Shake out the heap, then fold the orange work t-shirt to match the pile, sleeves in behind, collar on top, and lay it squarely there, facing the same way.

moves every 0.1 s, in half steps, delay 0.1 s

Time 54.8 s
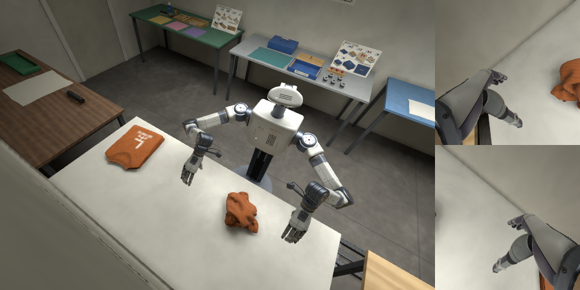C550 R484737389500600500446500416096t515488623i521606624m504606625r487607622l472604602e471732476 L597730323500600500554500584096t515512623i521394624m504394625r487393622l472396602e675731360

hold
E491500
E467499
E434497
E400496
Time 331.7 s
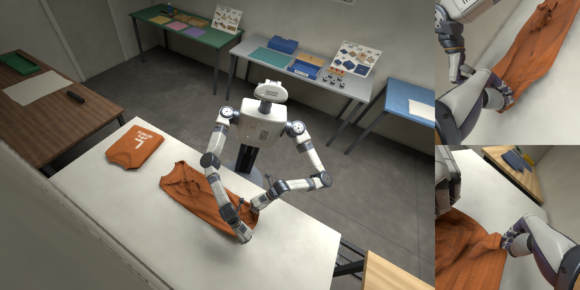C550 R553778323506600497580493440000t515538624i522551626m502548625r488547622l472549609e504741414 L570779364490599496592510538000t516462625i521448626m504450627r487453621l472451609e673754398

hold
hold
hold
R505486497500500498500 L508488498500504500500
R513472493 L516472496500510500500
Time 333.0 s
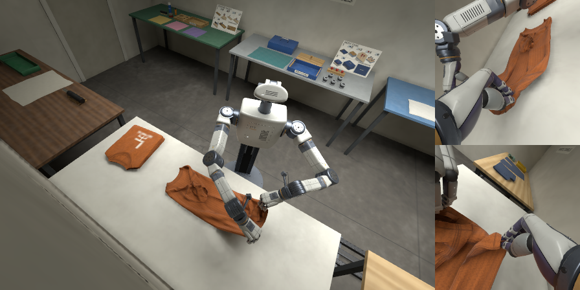C550 R560757319510599492579487439000t515538624i522551626m502548625r488547622l472549609e509732410 L579758362486599499598514513000t516462625i521448626m504450627r487453621l472451609e677745397

R507428496494500493500 L512428497500516502500
R505426497494500493500 L510428500500514502500
R505432497494500493500 L508432500500512502500
R503434497494500493500 L508436500500512502500
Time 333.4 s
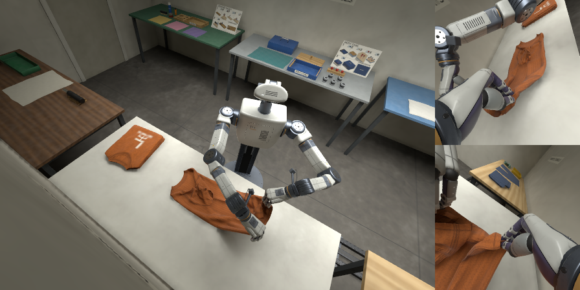C550 R562743318514598489578482440000t515538624i522551626m502548625r488547622l472549609e509726409 L582745361485599500599515502000t516462625i521448626m504450627r487453621l472451609e676739394

R502440500496500493500e496470501 L506440499500512502500
R502444500496500493500i496475487 L504444499500510502500
R500450500497500495500 L502450500500510502500
R500458500497500497500 L502460500500508502500
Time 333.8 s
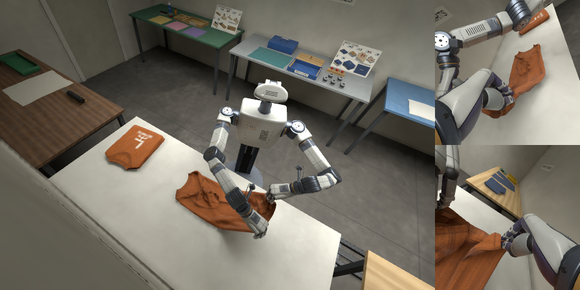C550 R562731318519597486577476441000t515538624i522551626m502548625r488547622l472549609e509720409 L582733361483599501598517495000t516462625i521448626m504450627r487453621l472451609e674734392

R500474500498500499500 L502476500
L502490500
hold
hold
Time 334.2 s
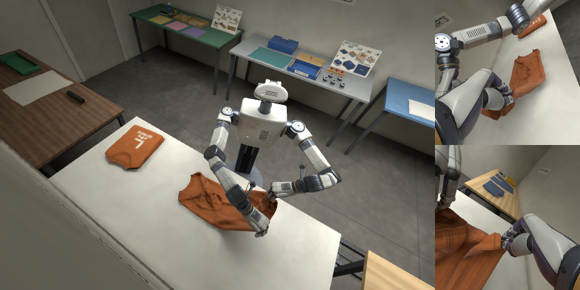C550 R562727318520597485577475441000t515538624i522552626m502548625r488547622l472549609e510718409 L583729361483598502598517492000t516462625i521448626m504451627r487453621l472451609e672731390

hold
Lt504457477
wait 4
R497488503498500499500 L503484497
R495476503497500497500 L507470494500502500500
R491466506497500495500 L509458494
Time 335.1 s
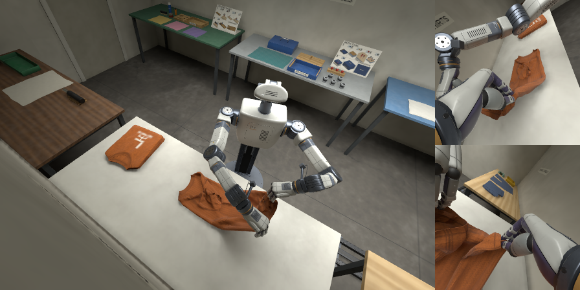C550 R562726318521596484576474441000t515538624i522552626m502548625r488547622l472549609e509718409 L583727361483598502598517492000t516462625i521447626m504450627r487453621l472451609e672731390

R490466509497500495500 L509462496500502500500
R486470512497500495500 L507468496500502500500
R482480513497500495500 L502480500500502500500
R477488514497500495500 L493488504500502500500
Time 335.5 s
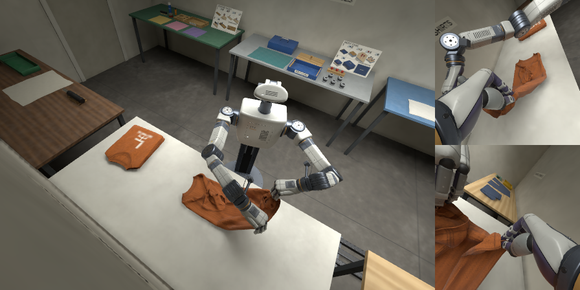C550 R560720320524595482575470442000t515538624i522552626m502548625r488547622l472549609e507717410 L585720360483598502598518490000t516462625i521447626m504450627r487453621l472451609e670727389

R473494517497500497500 L484494510
R466496521497502497500 L473496517500502502500
R461496526497502495500 L465498525
R454496530495500495500 L454498532500502502500e480496493
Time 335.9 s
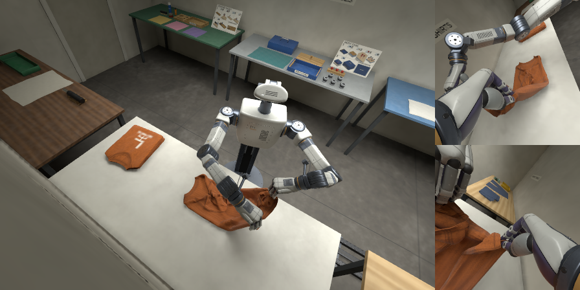C550 R554718323526594479574466442000t515539624i522552626m502548625r488547622l472549609e500720412 L581719362482598502598518489000t516462625i521447626m504450627r487453621l472451609e668726388

R448496533495500495500 L445500536500502502500e475496492
R445496534497500495500 L438498542e471494491
R443498537496500493500 L435498545500502502500
R443500537496500493500e443522537 L433498545
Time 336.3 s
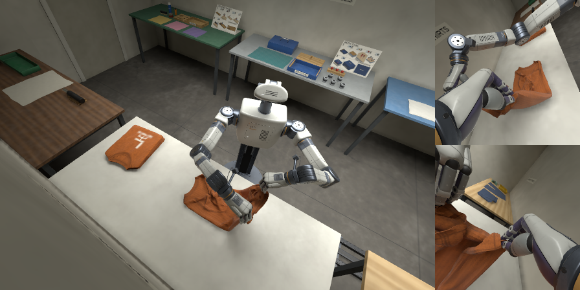C550 R544717329530592476572462443000t515539624i522552626m502548625r488547622l472549609e490725416 L570719369481598503597519488000t516462625i521447626m504450627r487453621l472451609e664726387

R443500537497500495500e447522538 L434500543500502502500
R443500537497500495500 L438500542
R447500536494502493500 L444500539499502502500
R448508533494502493500 L449508535
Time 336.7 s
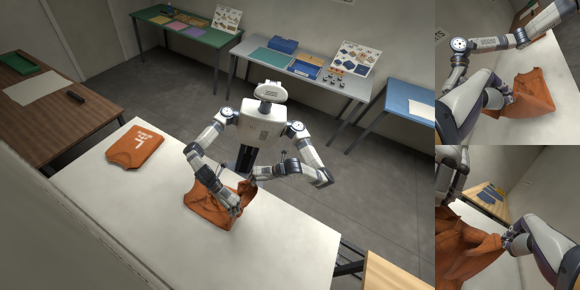C550 R533718336534590473571457444000t515539624i522552626m502548625r488547622l472549609e480730423 L557719377480598503597520487000t516462625i521447626m504450627r487453621l472451609e655725384

R450516531494502493500 L451516535
R452526530494502493500 L452526532
R454536530494502493500 L454534530
R454542530496502493500 L458540529501500498500
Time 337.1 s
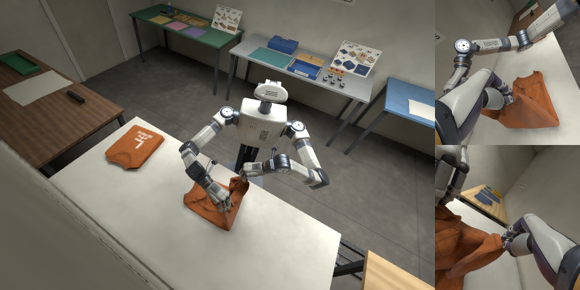C550 R524721342537587469567451444000t515539624i522552626m502548625r488547622l472549609e472737431 L548722384480598503597520487000t516462625i521447626m504450627r487453621l472451609e649725383

R456544529496502493500 L458542529
R456546529494502493500 L459544526
R457546527494500493500 L460544528
R457542527495500495500 L462542528
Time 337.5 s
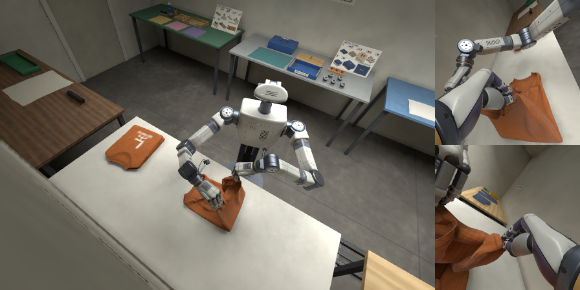C550 R515730347541584465564446445000t515539624i522552626m502548625r488547622l472549609e466746441 L539731389481598503597519487000t516462625i521447626m504450627r487453621l472451609e643729383

R461538526495502495500 L461536526500500498500
R461536526495502495500e481524548 L463536524e474506502
R463536524496502493500 L465534525
R464536521496500493500 L466534523500498498500
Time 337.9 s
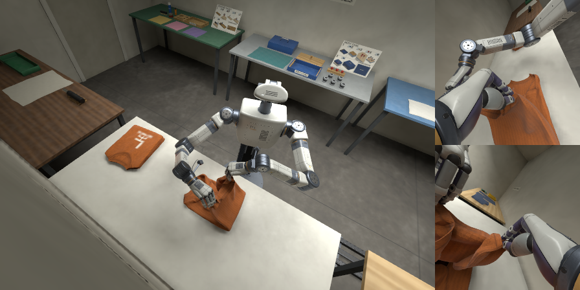C550 R507737352543581462562442447000t515539624i522552626m502548625r488547622l472549609e462752450 L532738394482598503597518487000t516462625i521447626m504450627r487453621l472451609e637732383

R468534520497500495500 L468532522
R468532520495500495500 L470530520
R470530520 L472530519500500498500
R473530517497500495500 L474528519
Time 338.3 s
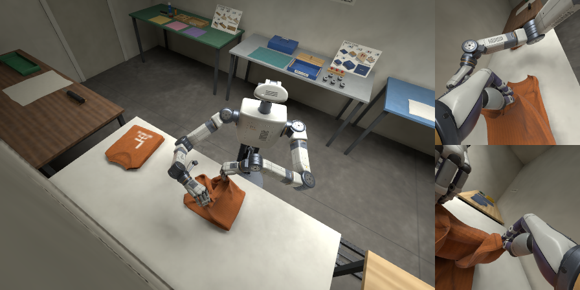C550 R501743356547578459559438448000t515539624i522552626m502548625r488547622l472549609e460757458 L526744398483598503598517488000t516462625i521447626m504450627r487453621l472451609e633733384

R477528514497502497500 L475528516
R479526513497502497500 L479524513
R481522513497500497500 L482522513500498498500
R488512509 L490512509
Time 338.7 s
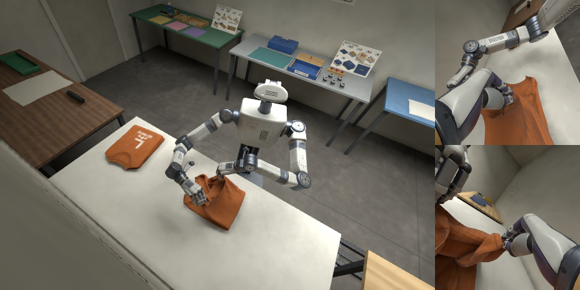C550 R496748359548576457557435449000t515539624i522552626m502548625r488547622l472549609e460760463 L521750401484599503598516488000t516462625i521447626m504450627r487453621l472451609e628736385

R495506503
L500500500
hold
hold
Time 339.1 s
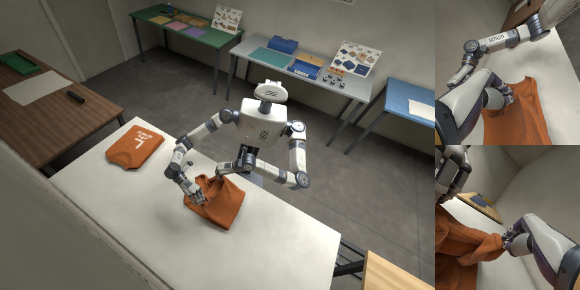C550 R495750360549576457557435450000t515539624i522552626m502548625r488547622l472549609e460761464 L520751402485599502598515489000t516462625i521447626m504450627r487453621l472451609e627736385

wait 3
R489504505498502500500 L491504506
R478510512498502499500 L482510513
R467516518497500497500 L476516520500500498500
R465518519497500497500 L473518523
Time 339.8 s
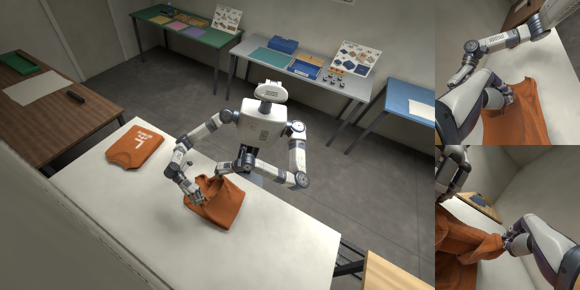C550 R493750360549575456556434450000t515539624i522552626m502548625r488547622l472549609e460762466 L519752403485599502598516489000t516462625i521447626m504450627r487453621l472451609e625736385

R464524519497500497500 L471522524500500498500
R462526522497500497500 L471526524500500498500
R462532522497500495500e498510525 L471532524499500496500
R464536519495500495500 L471534524
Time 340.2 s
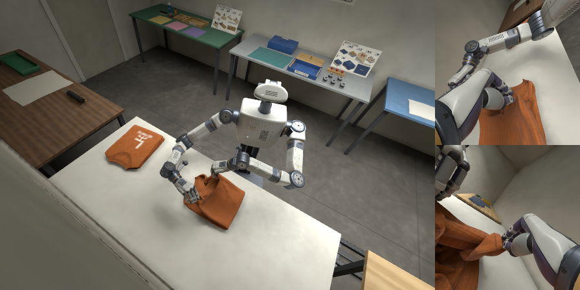C550 R486755364551573454554432451000t515539624i522552626m502548625r488547622l472549609e460764470 L513756407486599502598514489000t516462625i521447626m504450627r487453621l472451609e620737386

R467542516495498497500 L473538523499500496500
R470544513495498497500 L474544519499498496500e476508510
R474550512497498497500 L478548518499496494500e477498508
R476554512497498495500 L479552515499496494500e482486502
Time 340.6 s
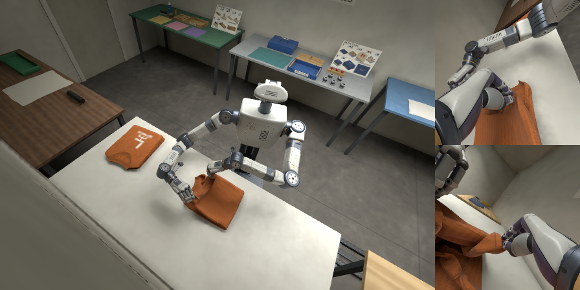C550 R480762367553570453553429454000t515539624i522552626m502548625r488547622l472549609e460767474 L508763411489599501599511489000t516462625i521447626m504450627r487453621l472451609e614740388

R480558511497498495500 L481552515501496494500e485478499
R482556509497498497500 L482552511e485478499
R483554508497498497500 L486550510499496496500
R487550507 L490550509499496496500
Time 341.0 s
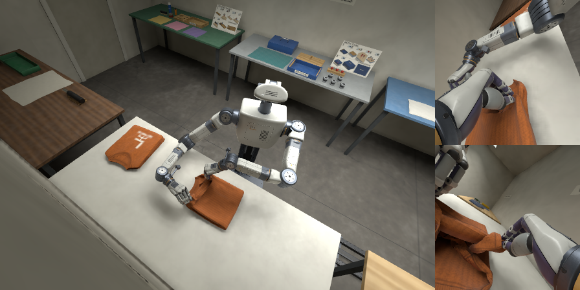C550 R476773369556567452551426456000t515539624i522552626m502548625r488547622l472549609e463771475 L504773414493600501599507491000t516462625i521447626m504450627r487453621l472451609e611736389

R489546507497498497500 L492546508499496496500
R489542507 L493542504
R493538506498498499500 L493538504500498498500
R495532503 L495532503501498498500
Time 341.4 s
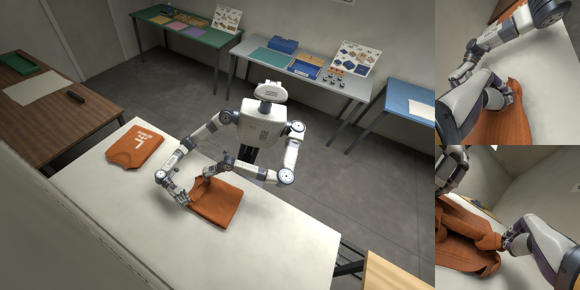C550 R473782371558565451550424458000t515539624i522552626m502548625r488547622l472549609e465773474 L502782415495600500600505494000t516462625i521447626m504450627r487453621l472451609e608739390

R497520503 L497520503
R498508500500500500500 L500508500500498498500
hold
hold
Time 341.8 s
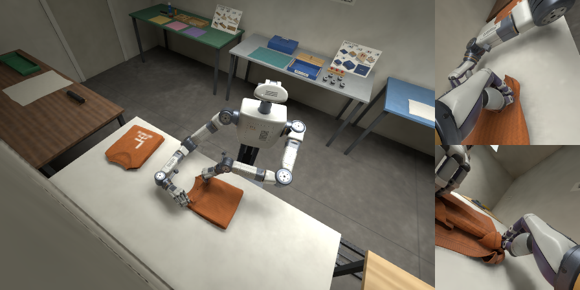C550 R472786371559565451550424459000t515540624i522552626m502548625r488547622l472549609e467775474 L501787415496600501600504495000t516462625i521448626m504450627r487453621l472451609e607741391

hold
hold
hold
R500502498
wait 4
R501498498t505536481i496474487 Lt504458477l500499500
Rt503525488i497483492m502495496r499504500l499505501 L500500500t502469485i499515493m501506495r500495501l499495501
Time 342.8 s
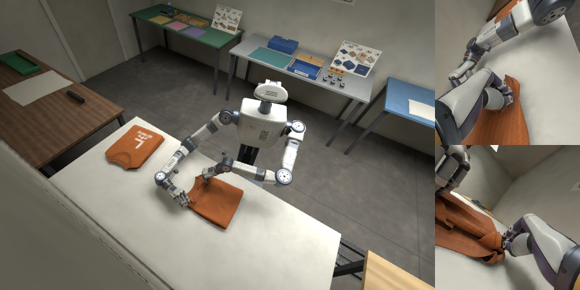C550 R473786371559565451550424459000t515540624i522552626m502548625r488547622l472549609e467775473 L501787415497600500600503495000t516462625i521448626m504450627r487453621l472451609e607741391

R501496498t501504497i499501498m502508499r499512501l499512501 Lt500493495i500498499m500493498r500490500l499488501
R501496498t500488500i499513499m501516501r498520502l500518500 L500498500t498510499i499489499m500487500r499478502l500482501
R503496497t500485501i499516500m501513500r500513500 Lt498514500i498485500m500484500r500485500l500486500
R503496497t500484502i499513499m501513500r501508499l501506499 Lt498515501i499487499m500487500l501492499
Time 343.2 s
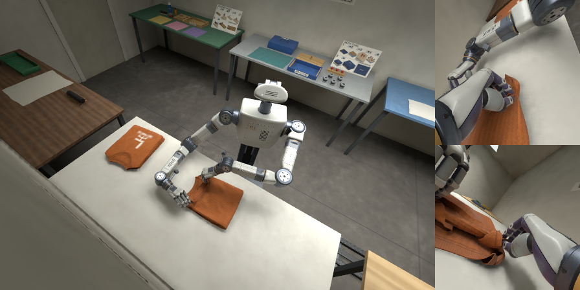C550 R473786371559565451550424459004t515538623i522557626m503557625r486559623l471560610e467774473 L502787415497600500600503495004t516462623i522443626m504443625r487442622l472439610e607741391

R503496497t500494501i500504500m501506500r501503499l501504500 Lt500506500i500495499m500494499r501498499l501496499
Rt500499500 L500498500t500501500m500500499
R501496498i500498500m500499500 Li500501500l500499500
R501496498t500501500m500499500 Lm500501500
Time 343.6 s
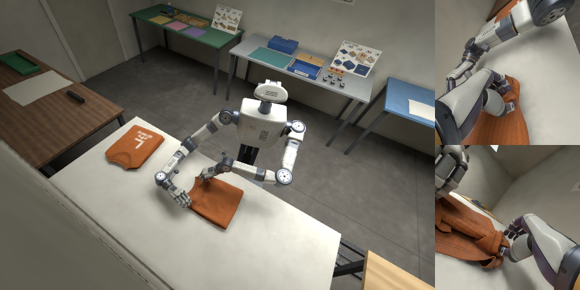C550 R473785370559565451550424459028t515525624i521569626m504568626r487567622l473569610e467774473 L502786415497600500600503495028t515474624i521432625m504432625r488433622l473430609e607741391

hold
R502500500
hold
hold
hold
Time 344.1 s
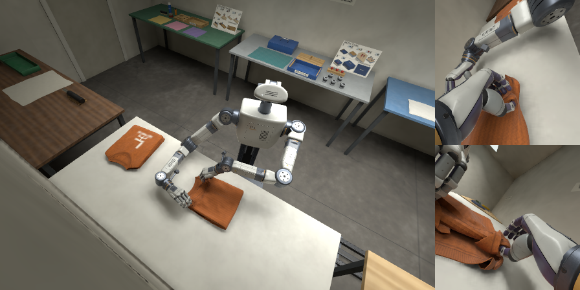C550 R474784370559565451550424459026t515526624i521567625m504567626r487567622l473570610e467774473 L502786415497600500600503495027t515474624i521432625m504432625r488433622l473430609e607741391

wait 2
R495488505 L500488500
R488476509 L500476500
R485464514e482482513 L500464500
R485464514 L500464500
R486470512503496503500 L498468500500494502500
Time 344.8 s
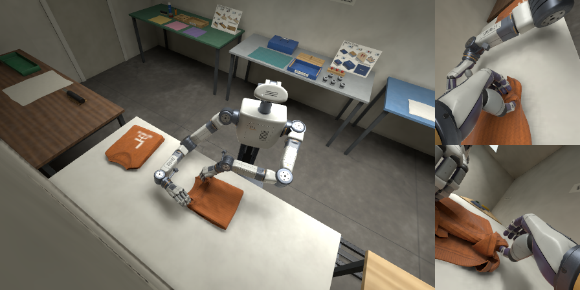C550 R472781371559565451550424459026t515526624i521567625m504567626r487567622l473570610e465773474 L502782415497600500600503495027t515474624i521432625m504433625r488433622l473430609e607739391

R489478507503494505500 L500476500500490502500
R492488502503494505500 L500486500500490502500
hold
hold
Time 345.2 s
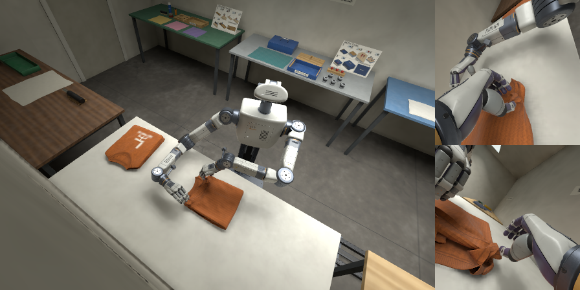C550 R470776373558567454553426459026t515526624i521567625m504567626r487567622l473570610e462769474 L501777415496600500600504500027t515474624i521432625m504433625r488433622l473430609e607737390

hold
hold
R498494500504490507500t500489500i500511500m500511500r500511500l500511500 L500494502499486502500t500511500i500489500m500489500r500489500l500489500
R496490499508482515500t500482500i500518500m500516500r501515500l500518500 L501490504497472505500t500518500i500482500m500483500r500485500l500482500
R493488498511476520500m500515500 L501486506498464507500i500485500m500485500e494496501
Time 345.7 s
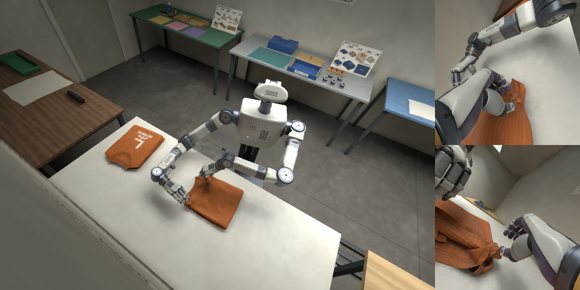C550 R470776373558568456555427460031t515524624i521570625m504570626r487570622l473573610e462768473 L501777415495600500600505503032t515476625i521430625m504430625r488430622l473427609e607737390

R495492497513476521500r500509499l500507499 L501488506498462507500r500491500e492496502
R495492495514476523500 L501488506498460507500e487498505
R497492495514474523500 L502492508498458507500e483504508
R499492496514474523500r500501500 L502494510499458506500
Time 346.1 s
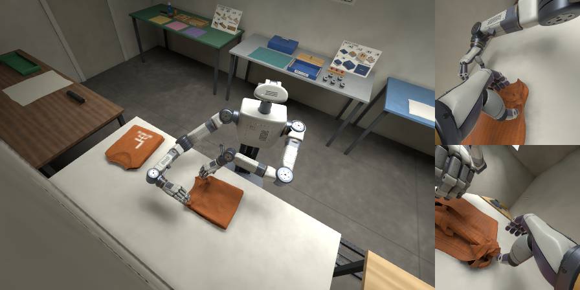C550 R468775373554579470571439464062t515508624i521585625m504585626r488585621l473587609e460761464 L502775416491600496595510528062t515492624i521415625m504415625r488415622l473413609e605736391

R501494496512474524500 L502494508499460506500
R501494496510474522500 L501494506498462507500
R503492495508474523500 L499496506495462505500
R505492495506474523500 L499498506495464505500
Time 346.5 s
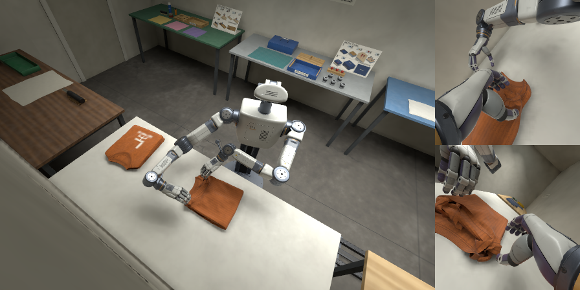C550 R468774373544588486585453474062t515508624i521585625m504585626r487586621l473588609e460753454 L502773418488599493584514553062t515492624i521415625m504415625r488414622l473412609e601738393

R505492495503474522500 L499496506495466503500
R509494496503476520500 L501498504497468503500
R509496496504478517500 L501498504497472503500e471496517
R509498494504480516500 L499500504497476503500
